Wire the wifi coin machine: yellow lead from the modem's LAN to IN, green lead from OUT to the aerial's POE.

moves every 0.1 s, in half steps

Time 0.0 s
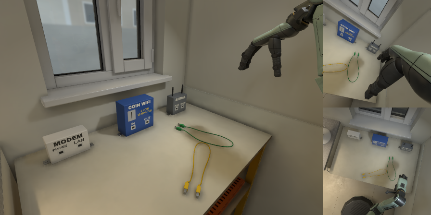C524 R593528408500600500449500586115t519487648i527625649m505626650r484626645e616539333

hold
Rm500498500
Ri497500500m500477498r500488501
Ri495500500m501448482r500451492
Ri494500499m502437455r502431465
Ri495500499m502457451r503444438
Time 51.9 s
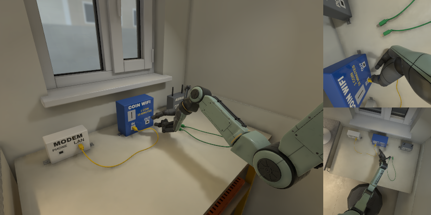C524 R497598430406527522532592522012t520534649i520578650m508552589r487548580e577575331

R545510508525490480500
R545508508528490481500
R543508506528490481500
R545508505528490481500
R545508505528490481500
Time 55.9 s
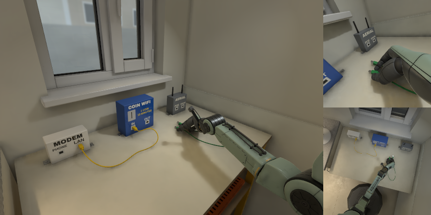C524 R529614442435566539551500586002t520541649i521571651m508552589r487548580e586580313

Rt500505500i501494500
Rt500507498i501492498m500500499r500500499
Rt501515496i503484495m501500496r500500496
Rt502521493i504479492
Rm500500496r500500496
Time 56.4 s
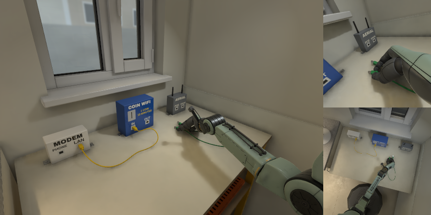C524 R529614442435565539551500586000t520542649i523568651m508552585r487549576e586580313

R500500500m500500496r500500497
R500496500m500500496r500500497
R500488500m500500496r500501497
R500478500m500500496r500501497
R500472500
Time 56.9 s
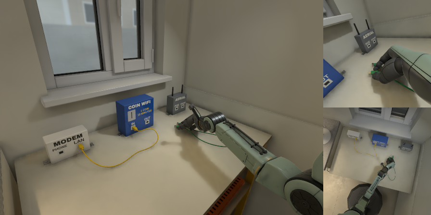C524 R529611442435565539551501586000t518543649i524568651m508552579r486550571e586580312

R500472500m500501497r500501497
R498476501
R500484500
R500490500m500501499r500501498
R500494500
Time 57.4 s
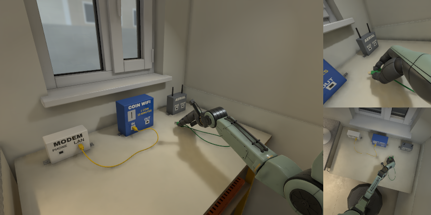C524 R529606442435565539551501586000t518543649i524568651m508554576r486551568e586580313

hold
hold
hold
R500512500
R500524500
R500530500
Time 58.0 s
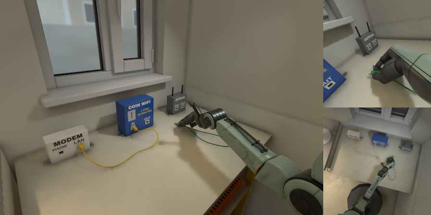C524 R529608442435565538551501586000t518543649i524568651m508554576r486551567e586580313

R500530500
R500524500
R502518499t502515495i500484494
Rt501505499i500495499
Rt500499500i501500500
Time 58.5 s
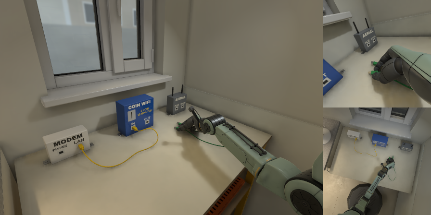C524 R529614442435565539551501586000t518543649i523569651m508554576r486551567e586580312

Ri501500500
Rt500499500i501500500
Rt499499500
Rt499497500i500502499
Rt500492499i499507498m500499504r500499504
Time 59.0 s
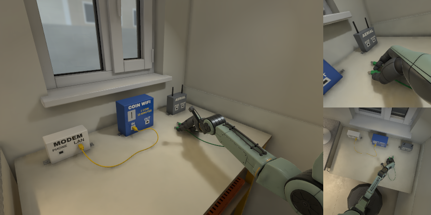C524 R529614442435565539551501586002t519541649i524571652m508554576r486551567e587580312

Rt500489500i497510498m500498508r500499506
Rt500490500i497506499m500498509r500499506
R498500501500498500500t500493500i497501500m500500507r500499506
R499502503500488500500m500500505r500499506
R502502506500476500500t500499500r500499505
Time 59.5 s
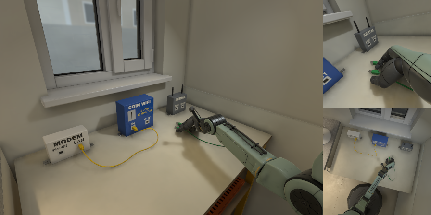C524 R529614442433565536548501588017t520529648i520579650m508552587r487549577e587580313

R505502507500470500500i500499500m500500502
R505502507500468500500
R502500506500472500500t499504500
hold
R500500500500496500500t499504500
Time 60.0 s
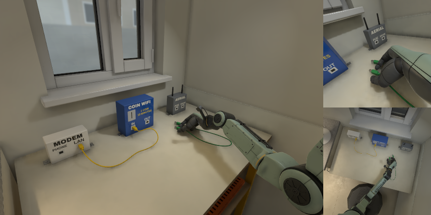C524 R530614442427565519526501597014t520532648i521578650m508552589r487549580e587580318

Rt500505499i501494499r500500499
Rt500511498i502487497m500500497r500500496
Rt501516496i503483495m500500496
Rt501513496i502487496m500500496r500500496
Rt500507498i501493498m500500496r500500497
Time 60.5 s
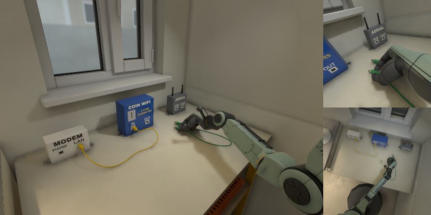C524 R529615442427565519526501597000t520541647i522568648m508552585r487549575e587580318

R500498500t500501500i500498500m500500496r500500497
R500494500m500500496r500501497
R501488502t500503500i500496500m500500496r500501497
R500482500i500496499m500500496r500501497
R500474500t501505499i501495499r500501497
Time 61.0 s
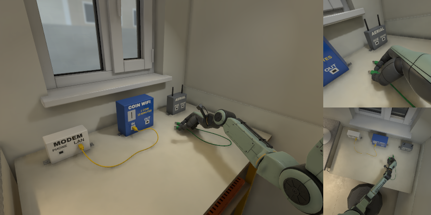C524 R530612442427565519526501597002t519540648i522569649m508552579r487550570e587580318

R500472500t501506499i501495499m500501498
R499474503m500501498r500501498
R498482501i501494498r500501499
R500490500t501506499i501493498m500501499
R500496500
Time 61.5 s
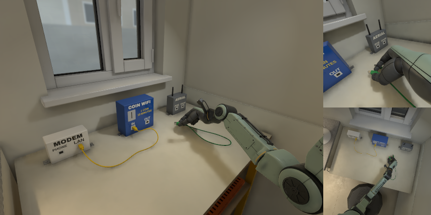C524 R529606442427565519526501597002t520540648i522568650m508554576r486551567e587579318

hold
hold
R497498502497500502500
R493496505491502504500
R491494508485504506500
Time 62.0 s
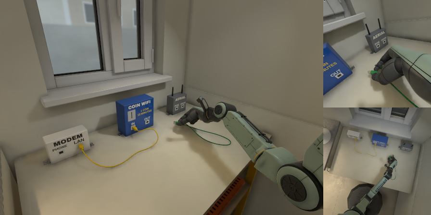C524 R528606443425565516527506596002t520540648i522568650m508554575r486551567e587579320

R486494512480504509500
R481490515474506511500
R480488514468508513500t501508498i501492498
R479490512469510514500
R478492510469510514500t501509497i501491497
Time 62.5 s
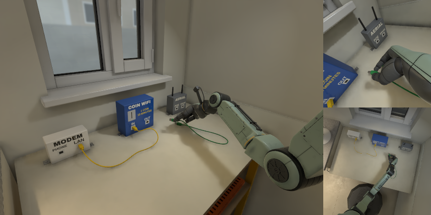C524 R523603446418557506531535588001t519541648i522568650m508554575r486551567e584576330

R480494509469510514500t501511497i501489496
R480496509469512514500t502513496i502487495
R477500509469512514500t502514496i502486495
R475502510470512513500t502513496i502488495
R478504510470512513500t502514496i502486495
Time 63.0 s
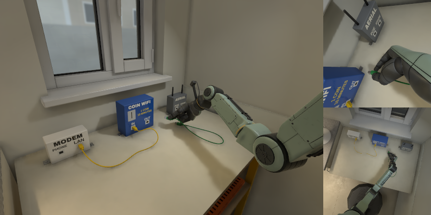C524 R517602448412547500533561572001t519541648i522568650m508554575r486551567e581572341

R478504510469512514500t502513496i502488495
R479502508469512514500t502511497i502490497
R480502502469512514500t502509497i502491497
R482502495469512514500t502511497i502489496
R482500488470512513500t502508498i501491497
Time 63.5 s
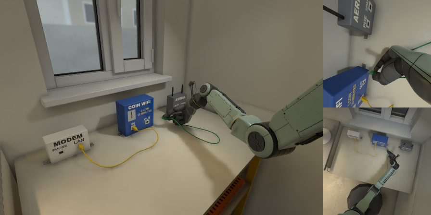C524 R510603449405532499529586543001t519541648i522568650m508554575r486551567e578568349

R484502480469512512500t501506499i500493498
R483502473469514512500t502506498
R484504467470514513500
R482506464470514513500
R479508463470514513500
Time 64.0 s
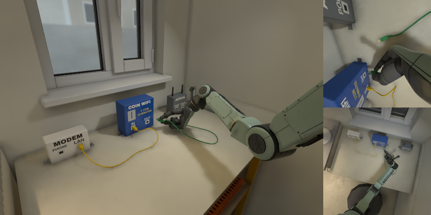C524 R505603441402521505521597512001t519541648i522568650m508554575r486551567e578569348

R475510464470514513500
R473512472472514512500
R474512479474512511500
R475512488479508508500t501507499i501492498
R479510495486506505500
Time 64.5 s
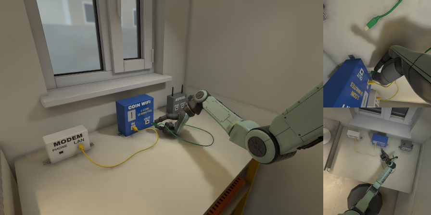C524 R498606435402514512512599488002t519541648i522568650m508554575r486551567e577569346

R486506500492504503500
R492502503t501508498i501491497
R496500505
hold
hold
hold
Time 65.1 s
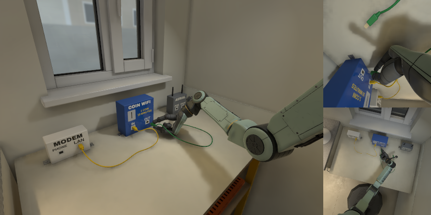C524 R496607436402513513511598484001t519541649i522568650m508554575r486551567e576569347

R496502505497500499500
R491504511496502501500
R485504517496502501500
R486502519496502498500
R489500515t501510498
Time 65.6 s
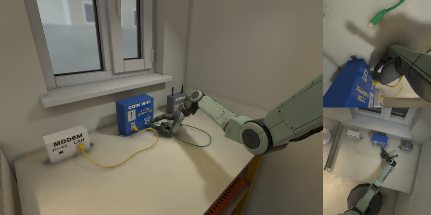C524 R493608439402513514511598481001t519541649i522568650m508554575r486551567e574566351

R491500511500500500500t501509498
R491500508
R493500507
R495500506
R493498507t503510497i502489496
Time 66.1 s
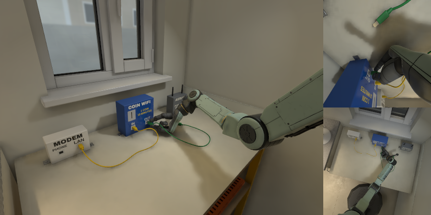C524 R492608441402513514510598481001t518541649i522568650m508554575r486551567e572564354

Rt503512497i502487496
R495500503t503514496i503485495
Rt503515495i503483494
Rt503517495i503481493
Rt504521493i504477491
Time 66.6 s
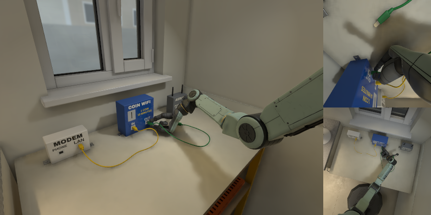C524 R492608442402513514511598481000t517543648i522568651m508554575r486551567e572564354

R493498505t505529489i506469486m500500501
R490498507t505529488i504468485
R486496512t505529488i503467484
R482494513
R480492514
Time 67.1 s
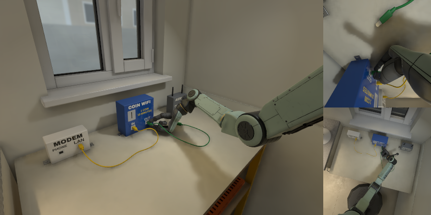C524 R491608443402514514511597480000t516545648i523569651m508554576r486552567e572563356

R477492516
R475492517
R475492517
hold
hold
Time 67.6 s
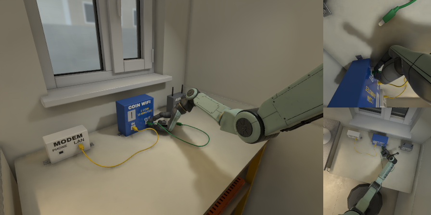C524 R490608444402514514511597480000t514547647i522570651m508554576r486552567e570561358

hold
hold
R492496503
R502500499t508526489m500500499
R502502499t507519493i504474489m500499502r500499503
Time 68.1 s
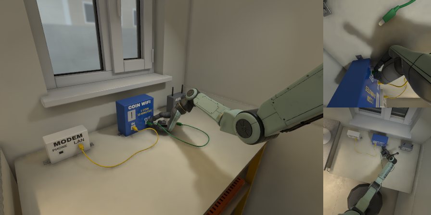C524 R490608444402514514511597480000t515546647i523570651m508554576r486552567e571562357

Rt505504499i500491496m500500507r500499506
Rt505494501i500503499m499500508r500496509
Rt505493501i500505499m499499505r500497508
Rt504494502i499505500m500500503r500499506
Rt501497501m500500503
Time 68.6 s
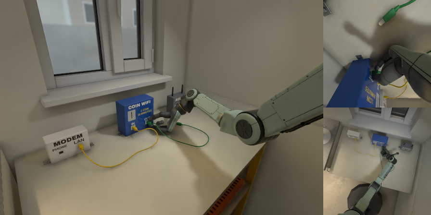C524 R490608444402513514511598481006t519538648i521573650m508553585r487548578e571562357

R509500499500504500500
R518500497500506500500m500500502
R523500494500508500500t500501500i500500501m500500502
R525496495500510500500t500499500i500502500
R523488494500508500500t500497500i500502500m500499502
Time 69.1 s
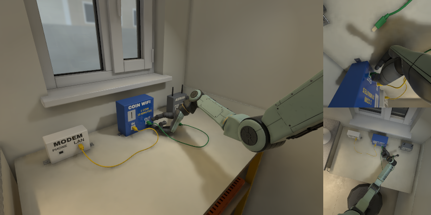C524 R495607443403514520510598480008t520538649i521576651m508553588r487548580e574565352

R517480496500506500500
R513466498501508502500
R515456497499508503500
R512454496498508501500
R510458498500506500500
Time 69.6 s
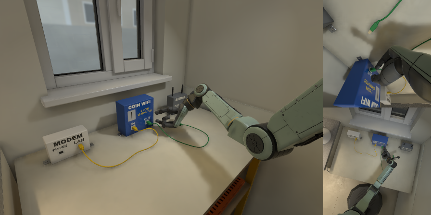C524 R499598442405514527508598479011t519535649i521577650m508552590r487548580e576568348

R506476498
hold
hold
hold
R500498500503498501500
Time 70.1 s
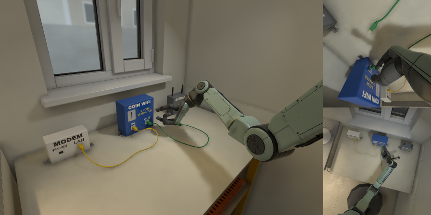C524 R500595442405513528508598479011t519535649i521577650m508552590r487548580e576569347

R501498502507494500500
R504496502513488501500
R507494503517484500500
R509492503523478498500
R509492503526476499500
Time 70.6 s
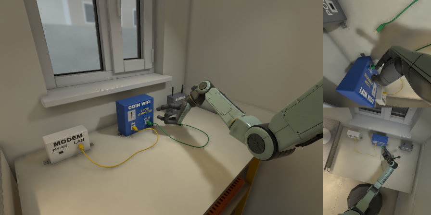C524 R501593442402511517510599495011t520535649i521577650m508552590r487548580e577568348

R509492503527476501500
R511492502527474501500
R511492502529474499500
R511492502529476499500
R510490500527476501500
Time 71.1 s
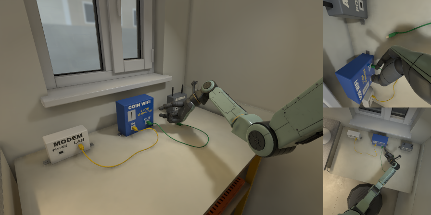C524 R504591442401509496508597524011t520535649i521577650m508552590r487548580e579568350

R510490500527476501500
R511492502529476499500
R512494499529476499500
R510494498527476501500
R510492498527476501500
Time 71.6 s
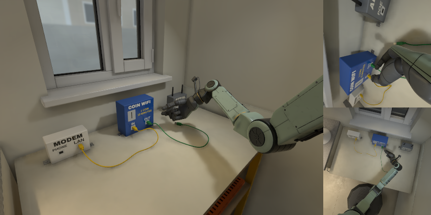C524 R507589441404513475499587550011t520535649i521577650m508552590r487548580e581566353

R512492499529476499500
R512492499529478499500
R509494499529478499500
R510494498529476499500
R510494498527476501500
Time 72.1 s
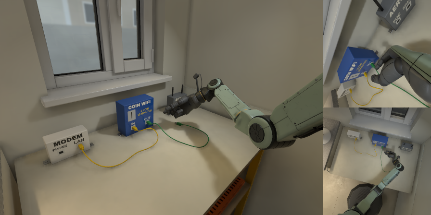C524 R510588440412523459485570570011t520535649i521577650m508552590r487548580e582565355

R510496498527476501500
R510494500529476499500
R510494500529478499500
R510496498527478501500
R509498496529476499500
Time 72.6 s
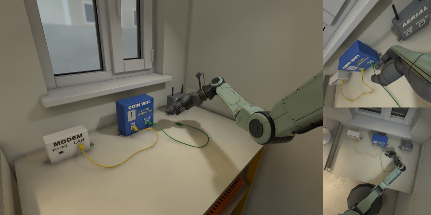C524 R514587439422536448468549581011t520535649i521577650m508552590r487548580e583563358

R509496499529476499500
R510496500529476499500
R512498499529478499500
R510500498527478501500
R509500499528476502500
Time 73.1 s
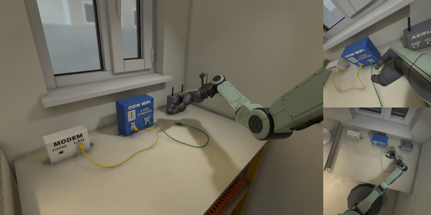C524 R517587438435551444449526582011t520535649i521577650m508552590r487548580e584561361

R509500499530476501500
R509502499529476499500
R509502499527476501500
R509502499527476501500
R508504497529476499500
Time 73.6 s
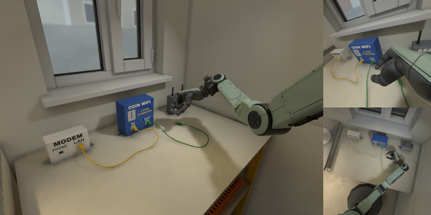C524 R520588438447567447431503572011t520535649i521577650m508552590r487548580e584559364

R506504498529476499500
R507504500527476501500
R509504499527476501500
R509506499527476501500
R509508499527476501500
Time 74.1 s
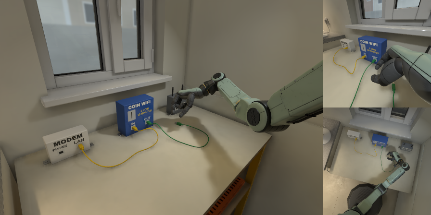C524 R523590438458579455417487555011t520535649i521577650m508552590r487548580e584557366

R507508500527476501500
R507508500527476501500
R507508500527474501500
R510508500527474501500
R510508500526476502500
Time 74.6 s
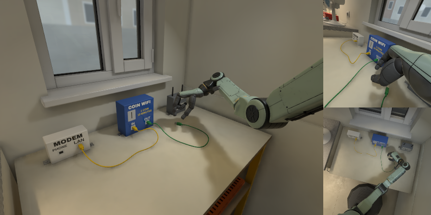C524 R526593439467590470407474525011t520535649i521577650m508552590r487548580e584556368

R510510500526476502500
R508510502526476502500
R504506502516486501500
R501500502504496499500
hold
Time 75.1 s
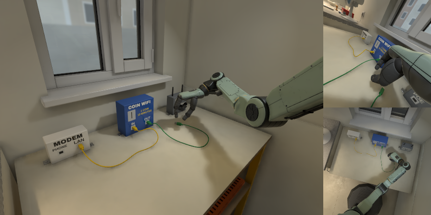C524 R527595440470593481405470506011t520535649i521577650m508552590r487548580e584555369

hold
R504506499511488502500
R508510502523478501500
R511510505527476501500
R512510506527474501500
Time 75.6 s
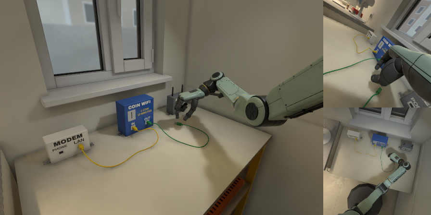C524 R529597441471595491405470489011t520535649i521577650m508552590r487548580e584554369

R513510505527474501500
R513510505526474502500
R512512506526474502500
R513510508527474501500
R515510507527474501500
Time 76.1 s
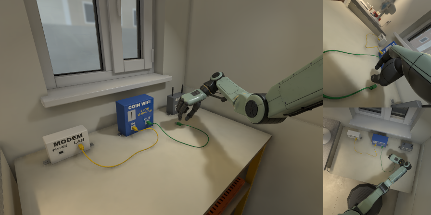C524 R532600443470595508413476458011t520535649i521577650m508552590r487548580e584553371

R515510507526476502500
R514510510526474502500
R514510510526474502500
R514508510526474502500
R514508510526474502500
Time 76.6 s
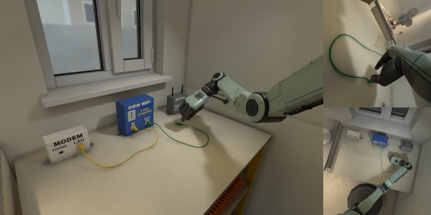C524 R536603446463590524427488433011t520535649i521577650m508552590r487548580e585552372

R513506508523476501500
R512504506519480499500
R508504504514486500500
R504502502508492502500
R501502502503496501500
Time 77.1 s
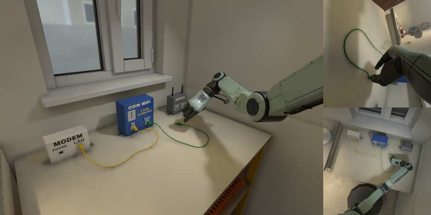C524 R539604448458585532439499421011t520535649i521577650m508552590r487548580e585552372

hold
R500500500
hold
hold
R498502501502498503500
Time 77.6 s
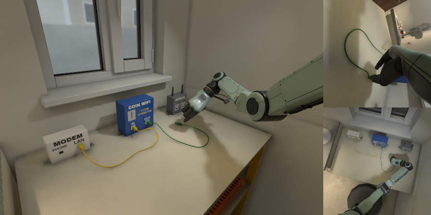C524 R539604449457585532440499420011t520535649i521577650m508552590r487548580e585551372

R496506505505498507500
R494510509509496513500
R492514510513492518500
R491520511515492521500
R489522515516492523500
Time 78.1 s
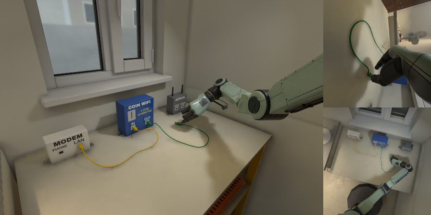C524 R536607452443573537445499417011t520535649i521577650m508552590r487548580e587551373

R487524514514492520500
R488524511509494513500
R490524507506498508500
R492520506504500502500
R492516503
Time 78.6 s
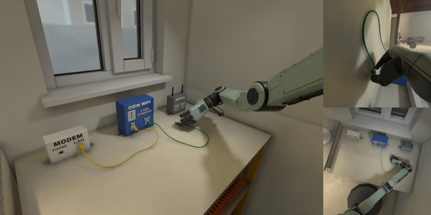C524 R533613454435565539448500415011t520535649i521577650m508552590r487548580e587545378

R495510503
hold
hold
Rt500503500i500497500
Rt500507500i501494500
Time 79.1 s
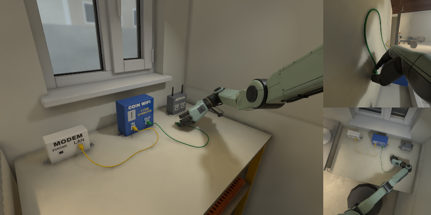C524 R532614455435565539448500415009t520536649i521575651m508552590r487548580e587544380

R499500498i501494500
Rt500506500i501494500
Rt500505500i501494500
Rt500503499i500496499
Rt501508497i501491497m500500498r500500498
